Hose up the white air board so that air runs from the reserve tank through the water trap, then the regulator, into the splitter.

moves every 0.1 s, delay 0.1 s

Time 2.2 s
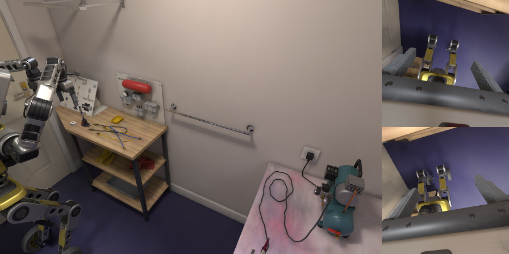C535 R334646516500600500587500451110e344615449 L281656545500600500587500451110e211614549

hold
R500497500 L500497500
R500490500e500491500 L500490500e500491500
R500482500e500482500 L500482500e500482500
R500478500e500477500 L500478499e500477500
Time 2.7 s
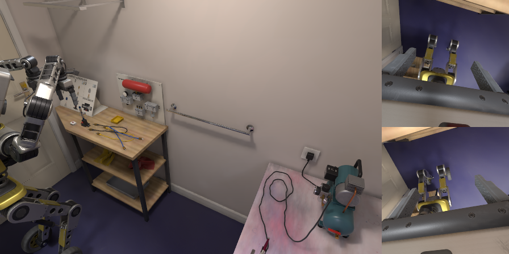C535 R334643516500600500587500451110e343614449 L281652546500600500587500451110e211613549

R500479500e500478500 L500479500e500478500
R500484500e501482499 L500484500e500482501
R500493500 L500493500e500490501
hold
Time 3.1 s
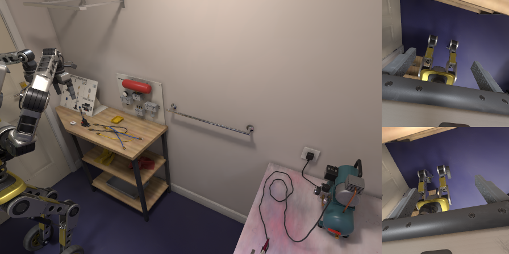C535 R334635516500600500587500451110e344604449 L281645545500600500587500451110e211604549

hold
hold
hold
B501500499
B506500491
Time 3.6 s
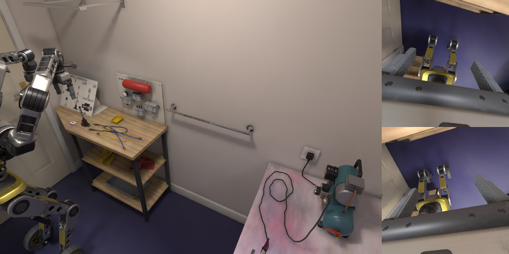C535 R334635516500600500587500451110e344604449 L281645545500600500587500451110e211604549

B516500477
B528499461
R502501501 B538498447
L502500501 B545497437
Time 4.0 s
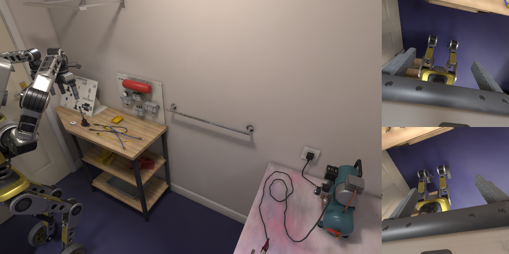C535 R341635516500600500583500444110e345604448 L292645549500600500583500444110e219604556

L502500500 B549497431
R501500499 B551497429
B548497432
B543497439
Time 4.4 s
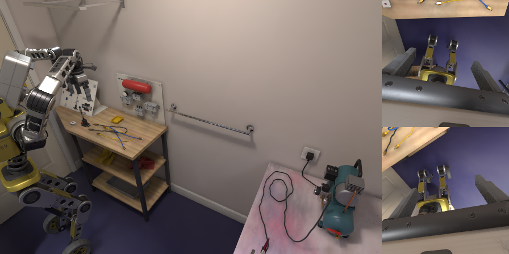C535 R362635512500600500570500428110e351604445 L320645555500600500570500428110e249604576

B535498450
B525499464
R499499501 B513500480
B504500490
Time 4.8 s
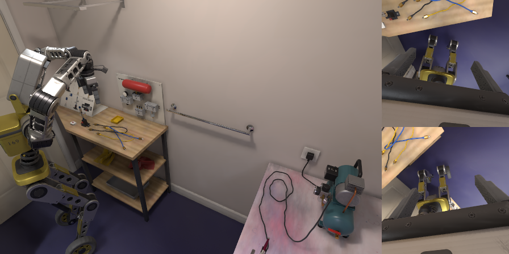C535 R375635508500600500559500420110e355604442 L339645556500600500560500420110e274604587

L497499500 B500500484
B501500468
L501500499 B503500450
R501501499 B504500439
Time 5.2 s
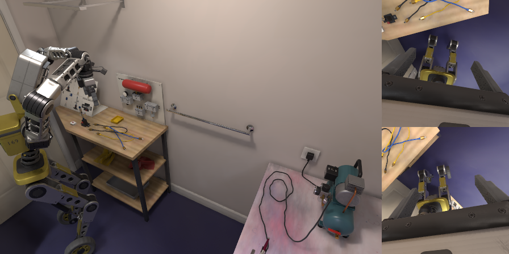C535 R375635501500600500554500416110e353604438 L342645552500600500554500416110e280604588

B505500433
B505500432
L500500500 B504500437
B503500448
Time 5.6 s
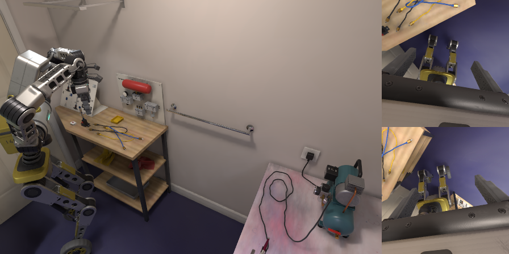C535 R375635482500600500536500407110e341604425 L353645538500600500537500407110e298604586

B502500463
B501500480
L500500501
R500500502
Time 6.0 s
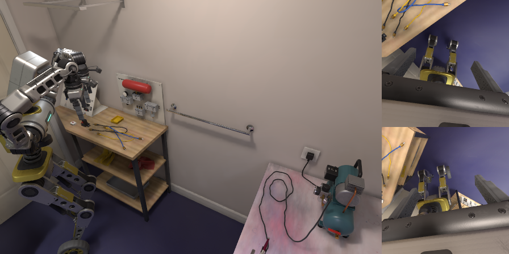C535 R373635473500600500527500404110e333604418 L357645531500600500527500404110e309604583

L500500501
hold
hold
L500502501500499500500
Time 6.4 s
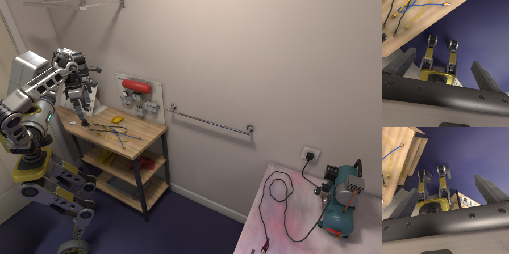C535 R373635474500600500527500404110e333604419 L356645531500600500528500404110e308604583

L498510508501493498500
L496519517502485496500
L495527525502478494500
L494532529503475494494e478499520
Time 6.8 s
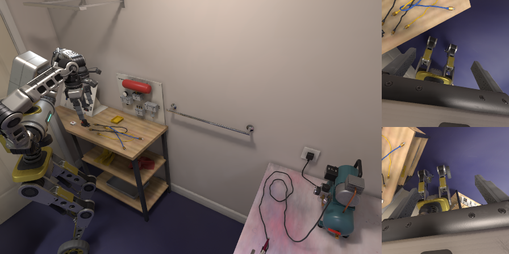C535 R373635474500600500527500404110e333604419 L355650536504600502542500409110e306604587

L493534532504474494500e479499517
L493534532505473494491e487505519
L493535531505473495500e496512521
L493536532506473496489e499512519
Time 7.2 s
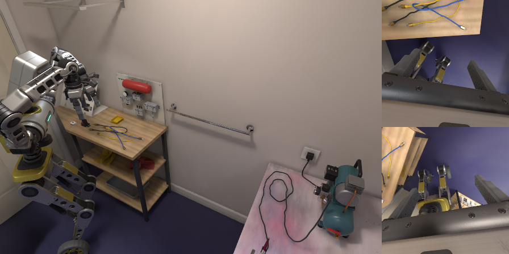C535 R373635474500600500527500404110e333604419 L352665549510599511573500432095e298604595

L492536532506473496500e501512516
L491536531507473496488e502512514
L491536531507473497500e504510510
L491535532507473498488e507513511
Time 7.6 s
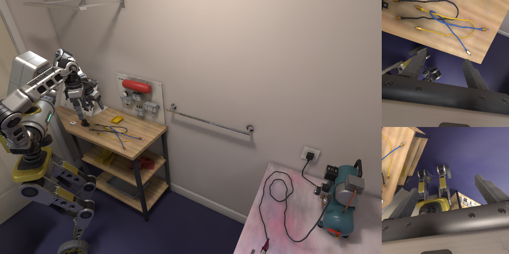C535 R373635474500600500527500404110e333604419 L349681562509597524594500466072e299610602

L490535532507473499500e510515511
L489536532507473500487e513522515
L489535531507473500500e514530519
L490534530508473500486e514536521
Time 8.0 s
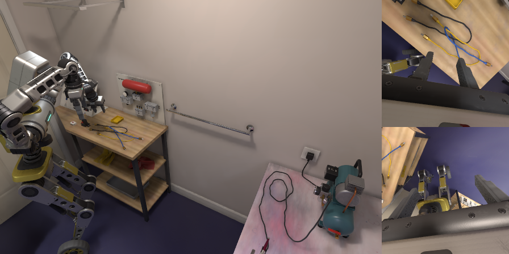C535 R373635474500600500527500404110e333604419 L345696576498594535600501505047e302617608

L489533530508473501500e511532517
L489532530507473502500e507530516
L489531530506473503500e504529514
L488531529506473504500e501531515
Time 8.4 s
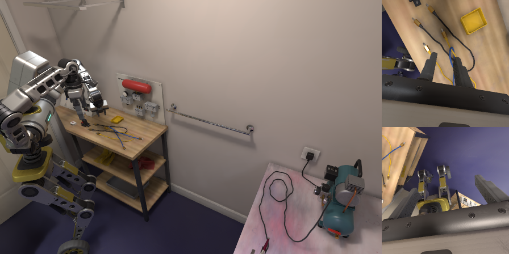C535 R373635474500600500527500404110e333604419 L340710589480589541590500544033e307631616

L488532529506474504500e501529512
L488533528506474504497e500530511
L489533525505476504497e499530510
L491532522504479504500e500527507
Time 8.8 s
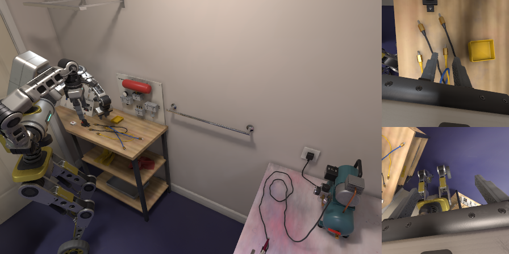C535 R373635474500600500527500404110e333604419 L335724601459584536566500575030e307643621

L494528515502485503500e500522505
L496524508501491502500e500521504
L498514503e499514503
L500505501
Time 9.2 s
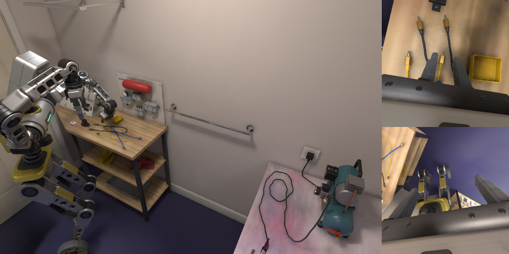C535 R373635474500600500527500404110e333604419 L332735607449581529550500586030e307654624

hold
hold
L499511499500501500497
L497523498500502500500
L497528498
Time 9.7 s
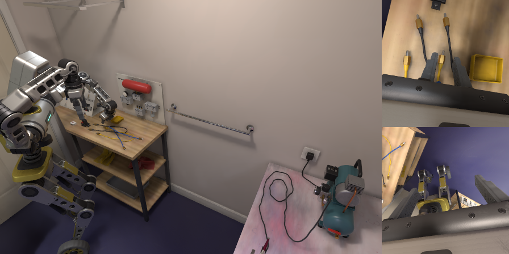C535 R373635474500600500527500404110e333604419 L332737607449581530551500586027e308656624

L498527498500501500500e503520500
L499522499
L499516500
L501509500
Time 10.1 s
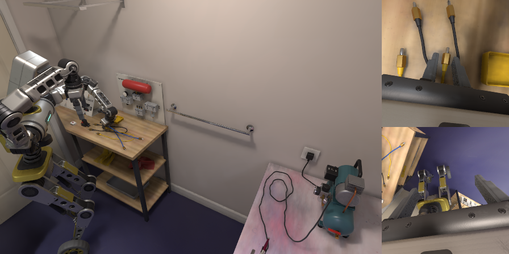C535 R373635474500600500527500404110e333604419 L331748606449581531552500585027e310663623

L500503500500501499473
L501502501
L501502502
hold
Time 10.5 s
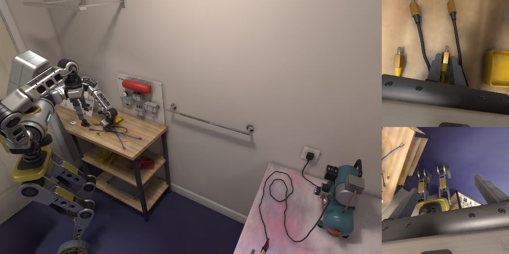C535 R373635473500600500527500404110e333604418 L331750606450581531553500585016e310664623

L501502502
hold
hold
L500502501500500500500
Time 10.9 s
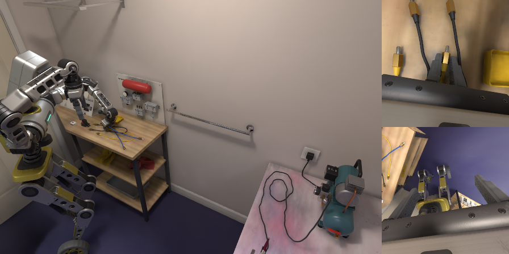C535 R373635473500600500527500404110e333604418 L332750606450581531553500585015e310664623

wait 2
L500487501
L502473502500503500500
L508467507500512500500
L514471512501521501500
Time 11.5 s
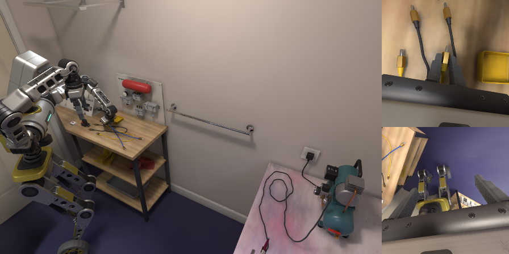C535 R373635474500600500527500404110e333604419 L332743607451581533556500583015e308662624

L519478514502525502500
L521485515502527502500
L521488516502527501500
L521487516502527501500
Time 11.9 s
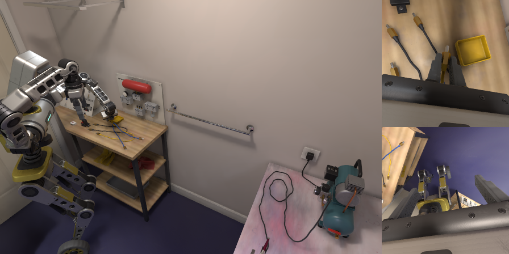C535 R373635474500600500527500404110e333604419 L340734613465579550582500557015e309656623

L522485517502527501500
L522484516502527501500
L522482515502527500500
L522480513502527500500e481495508
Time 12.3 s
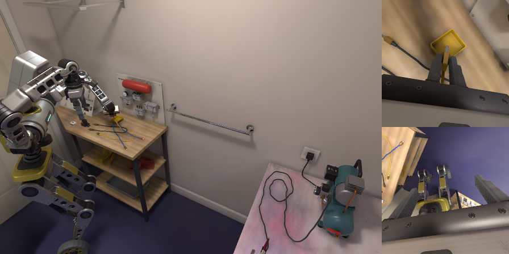C535 R373635474500600500527500404110e333604419 L349728620487577562598500520015e306652624

L521480511502527500500e479500509
L520480510502527500500e476503510
L520481509502527499500e475502509
L519483509502526499500e474506509
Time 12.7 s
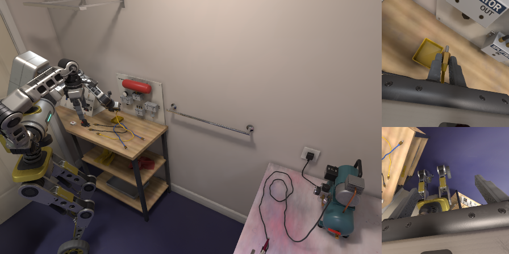C535 R373635474500600500527500404110e333604419 L358719625513576564598500481015e298652627

L520488513502522500500e477508508
L519494517501518500500
L516499518500511500500
L511501516
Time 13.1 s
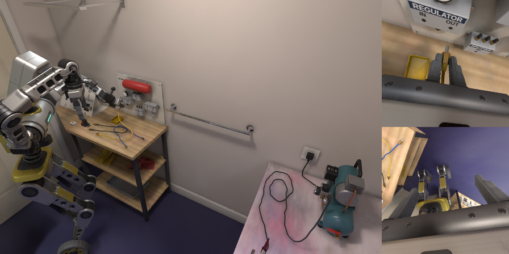C535 R373635474500600500527500404110e333604419 L367715631532574559588500452015e288654630

L506502509
L502501503
hold
hold
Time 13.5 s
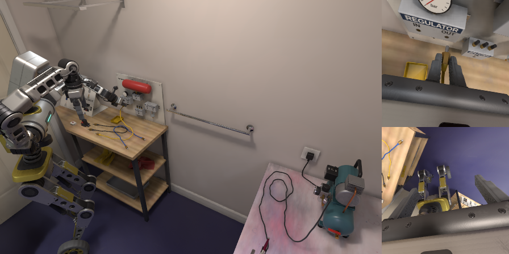C535 R373635474500600500527500404110e333604419 L369716634533574558587500451015e288655631

hold
hold
L499499502499500500500
L499497504498500501500
L499497505498500501500
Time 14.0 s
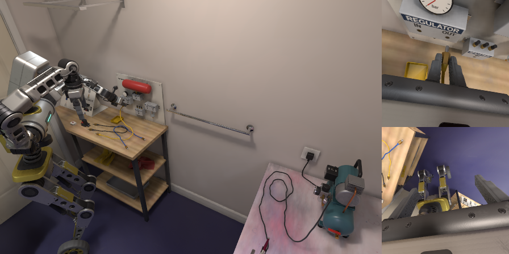C535 R373635474500600500527500404110e333604419 L368715635532575558587500451015e287655631

L500497504498500501500
L501498504
L502499504
L502500504
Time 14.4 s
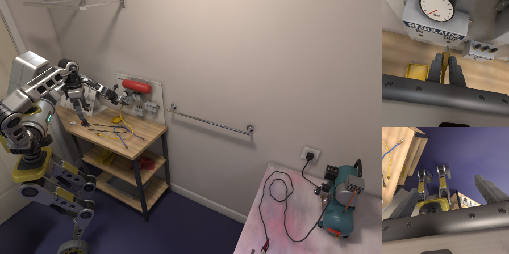C535 R373635474500600500527500404110e333604419 L369714636532577556587500451015e286654631

L502500503
L502500503
L502500504
L502500504
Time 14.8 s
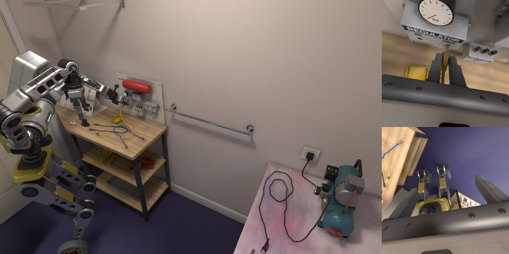C535 R373635474500600500527500404110e333604419 L370714638532577556587500451015e286654631

L502500503
L501500503
L501500504
hold
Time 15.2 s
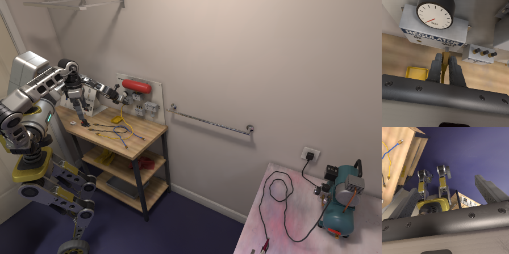C535 R373635473500600500527500404110e333604419 L370714639532577556587500451015e287655631

L501500503
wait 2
L501500503
L502500505
L503500507
L504499508502500499500
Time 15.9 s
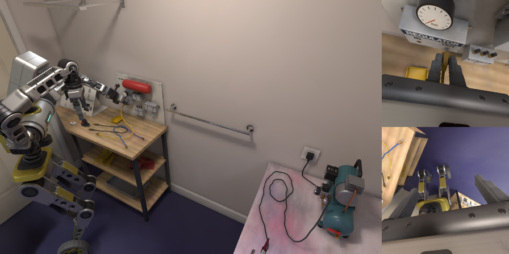C535 R373635473500600500527500404110e333604419 L370714639531577555587500451015e287655631

L504499508
L505499509
L505498511502500499500
L506498512503500498500
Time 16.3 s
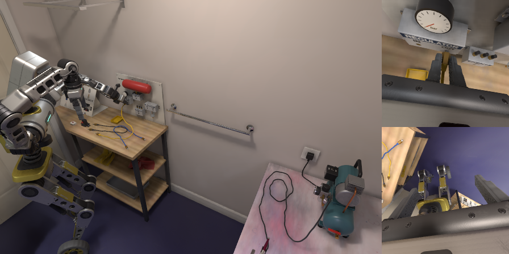C535 R373635473500600500527500404110e333604419 L371714640531577556587500451015e287655631

L507498513
hold
L505498510503499498500
hold
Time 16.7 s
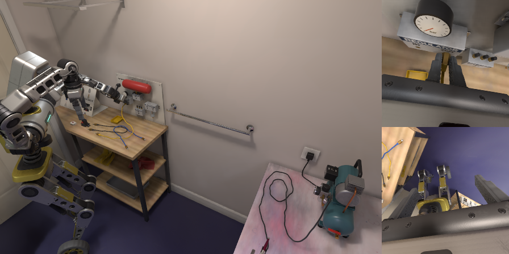C535 R373635473500600500527500404110e333604419 L371714641531577556587500451015e287655631

hold
L504498507502500498500
L502499504
L500499501501500499500
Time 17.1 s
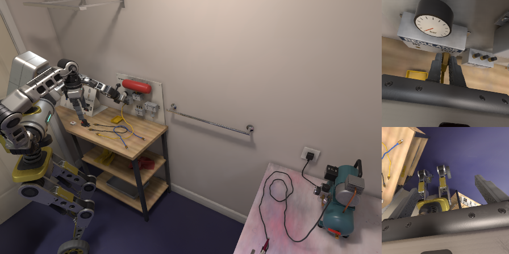C535 R373635473500600500527500404110e333604419 L371714641532577556587500451015e287655631

L499500499500499500500
L499500498
L499500498500500500500
hold
hold
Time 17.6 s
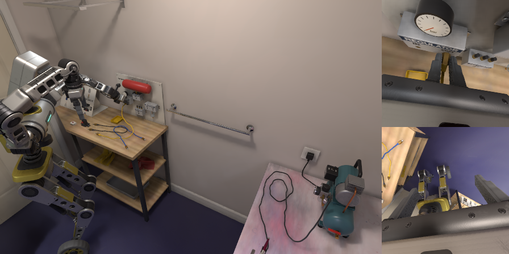C535 R373635474500600500527500404110e333604419 L371714641532576557587500451015e287655631

L499500498499500501515
hold
L499499499500500500500
hold
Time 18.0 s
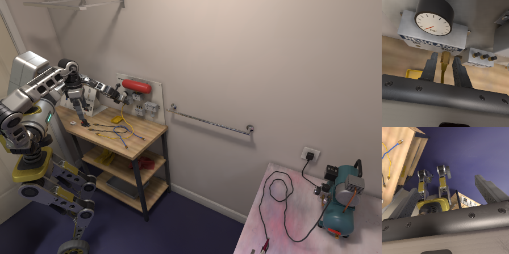C535 R373635474500600500527500404110e333604419 L371714641531577556587500451030e287655631

L497494496
L493482487
L486475478500495500500
L479476470499486501500
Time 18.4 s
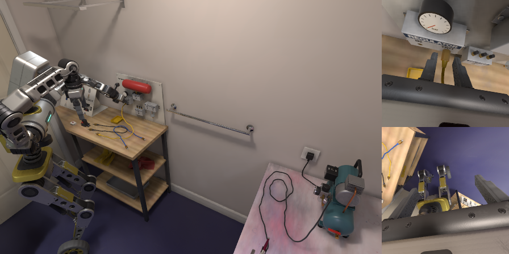C535 R373635474500600500527500404110e333604419 L370711638531577556587500451030e286654631

L476486467498479501500e517486494
L474499467497474501500
L474510469497471501500
L474517470497471501500
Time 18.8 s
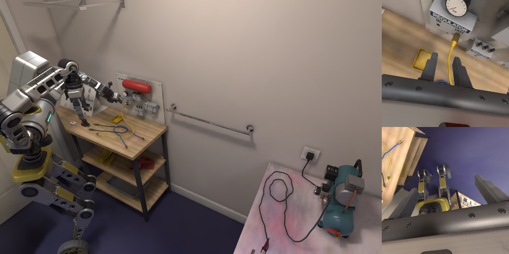C535 R373635474500600500527500404110e333604419 L360705625515578560597499476030e291649629

L475520470497471500500
L474522471497471500500
L475523472497471500500
L475523473496471499500e515507494
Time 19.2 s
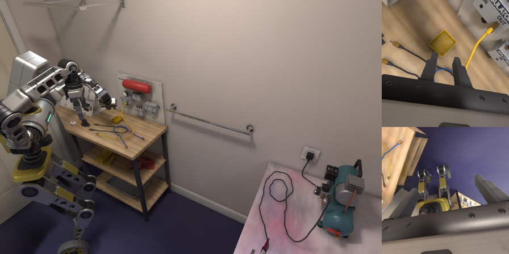C535 R373635474500600500527500404110e333604419 L349713613490581558598499518030e301651626

L476522473496471499500e512499494
L476520472497471498500e510501495
L476518471498471498500e507507498
L476517471497471498500e503511500
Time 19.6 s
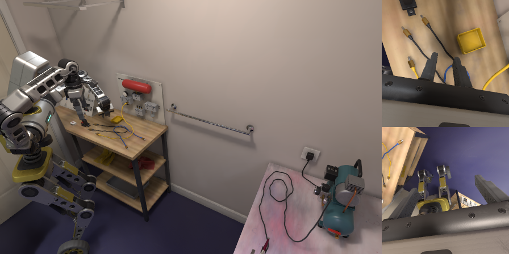C535 R373635474500600500527500404110e333604419 L339722601469584545582499557030e307653624

L478517472497473498500e500509501
L480518474498475498500e500511501
L484520479499479498500
L489522486499486499500
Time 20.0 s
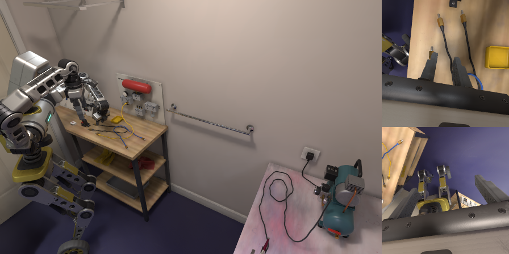C535 R373635474500600500527500404110e333604419 L329729589457586528553500585030e308657624

L494519493499493499500
L499509497500497499500
hold
hold
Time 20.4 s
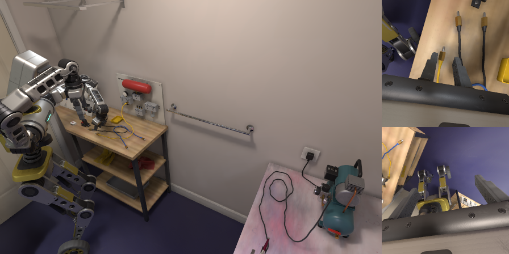C535 R373635474500600500527500404110e333603418 L326736585455587521541499591030e308661624

hold
L497511500499501500500
L495522499
L495526500500502501500
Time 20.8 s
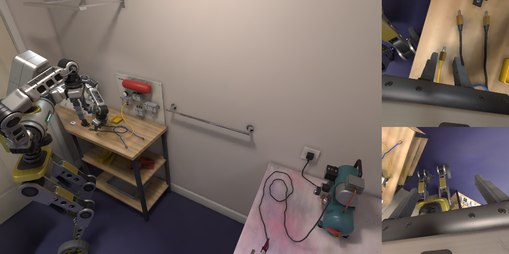C535 R373635474500600500527500404110e333603418 L326739585455587521542500591030e308662624

L497524499
L498520499
L499516500
L500508500
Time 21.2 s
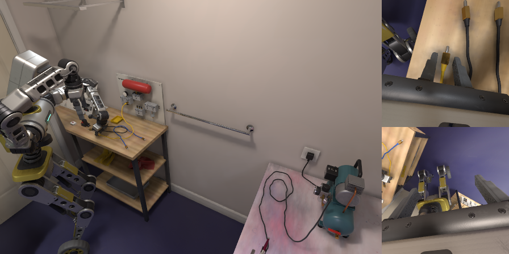C535 R373635474500600500527500404110e333603418 L324749585454586522543500590030e310667623

L500503500
hold
L501501500499500499469
hold
hold
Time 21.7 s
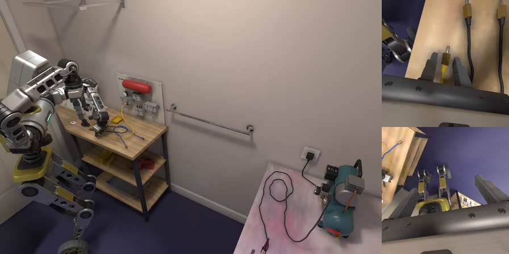C535 R373635474500600500527500404110e333603418 L324750585454586521543500590029e310668623

hold
hold
hold
L500484500
L501467501500502501500
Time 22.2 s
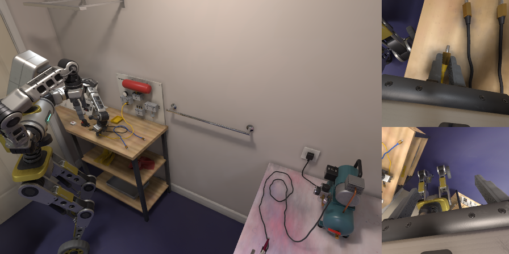C535 R373635474500600500527500404110e333603418 L324750585455587521543500590013e310668623

Re500501500 L504454507500508500500e492474504
L507449513500514500500
L512446518500519500500
L517448520500522501500
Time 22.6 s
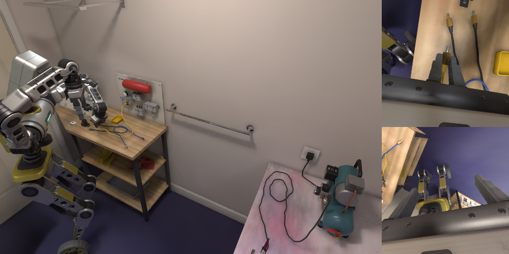C535 R373635474500600500527500404110e333604418 L327730589459587527555500583013e306658625

L522451522501524501500
L528455523501526501500e495470496
L536461524500527500500e499472493
L543468525500527500500e502482494
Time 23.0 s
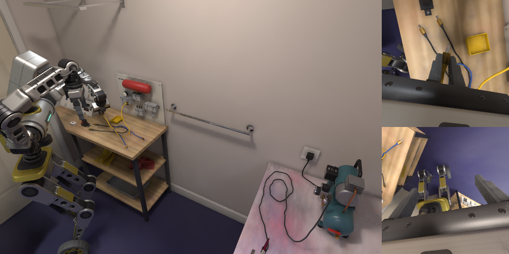C535 R373635474500600500527500404110e333604419 L337710598471587540581501558013e302648625

L549480524500527500500e508490493
L554492523500527499500
L556504520501528499500
L554516518501529499500
